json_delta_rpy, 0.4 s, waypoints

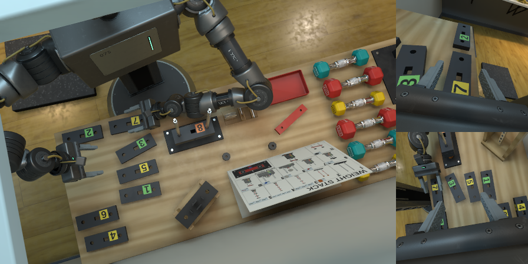R 394 -237 285, 8 50 -86, 99 -16 0, 72. L 255 -113 50, -19 -89 -41, -98 21 1, 72. Base. Camera 620 11 1311, -16 8 -98, 42 91 0

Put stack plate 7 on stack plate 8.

{"right": {"position": {"x": -0.1, "y": 0.7, "z": 0.0}, "grip": 0.66}, "left": {"position": {"x": -1.0, "y": -4.2, "z": -1.5}, "rotation": {"roll": 0.0, "pitch": -0.2, "yaw": 0.0}}, "base": {"forward": 0.3, "left": 0.0, "turn_left": 0.0}}
